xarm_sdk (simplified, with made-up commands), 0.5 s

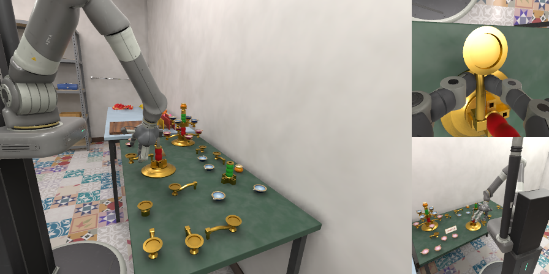R 381 115 106, -26 33 -91, -18 91 38, 5, tips 0 -16 175, 30 95 176, 0 13 177, -30 94 176. Base. Camera 493 -761 455, 20 94 -28, 98 -19 5
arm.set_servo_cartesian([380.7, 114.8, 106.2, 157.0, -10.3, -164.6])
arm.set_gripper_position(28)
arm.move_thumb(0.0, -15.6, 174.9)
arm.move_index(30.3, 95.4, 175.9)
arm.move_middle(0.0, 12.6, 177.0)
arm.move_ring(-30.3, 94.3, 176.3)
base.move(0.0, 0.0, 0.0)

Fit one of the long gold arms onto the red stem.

arm.set_servo_cartesian([384.8, 153.5, 93.5, 156.0, -10.9, -163.4])
arm.set_gripper_position(0)
arm.move_thumb(0.0, 7.7, 163.3)
arm.move_index(30.3, 95.2, 175.9)
arm.move_middle(0.0, -22.1, 156.7)
arm.move_ring(-30.3, 94.2, 176.3)
